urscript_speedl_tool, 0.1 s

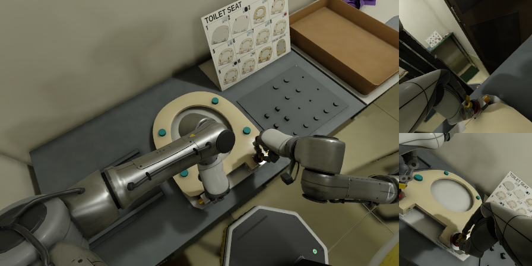R 181 635 241, 0 100 -1, -57 1 82, 5, tips 16 35 133, 17 65 134, 7 47 77, -11 43 68. L 9 634 124, 1 100 1, -41 -1 91, 10, tips 15 -32 134, 16 -69 136, 7 -47 80, -11 -44 71. Base. Camera 711, -4 89 46, 100 4 0

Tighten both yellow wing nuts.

speedl(in_tool([0.000, 0.000, 0.000, -0.03, -0.03, 0.67]), a=5) # right
rq_move(255) # right
set_thumb([0.000, 0.000, 0.000]) # right
set_index([0.000, 0.000, 0.000]) # right
set_middle([0.001, 0.001, -0.015]) # right
set_ring([0.000, -0.003, -0.009]) # right
speedl(in_tool([0.003, 0.005, 0.008, -0.03, -0.05, 0.64]), a=5) # left
rq_move(234) # left
set_thumb([0.000, 0.000, 0.000]) # left
set_index([0.000, 0.000, 0.000]) # left
set_middle([0.000, 0.000, 0.000]) # left
set_ring([0.000, 0.000, 0.000]) # left
set_base([0.000, 0.000, 0.00])
